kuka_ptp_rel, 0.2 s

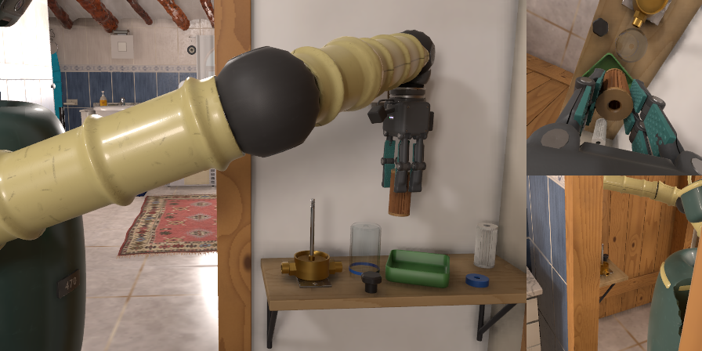R joints 111 -3 91 68 110 98 -133, 726 284 1011, -1 -1 -100, -43 90 0, 36. Torso joints 441. Camera 665 -703 1194, -20 96 -18, 98 20 0

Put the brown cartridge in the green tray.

PTP_REL {A1 -2.26, A2 -1.47, A3 -1.59, A4 -3.36, A5 -1.76, A6 -1.53, A7 -2.48}
GRIP(26.8)
